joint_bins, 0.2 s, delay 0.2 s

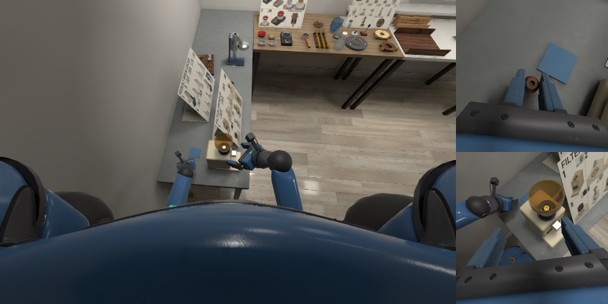R joints -15 -20 136 26 -78 148, 381 -35 342, 43 56 -70, 78 -63 -3, 94. L joints -2 -10 75 -27 -30 -140, 466 252 47, 61 20 -77, 32 -95 0, 26. Torso joints 845. Base. Camera 91 1 988, 42 0 -91, 1 -100 0

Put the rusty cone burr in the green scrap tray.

128 128 128 128 128 128 255 132 119 162 136 102 120 58 128 128 128 128
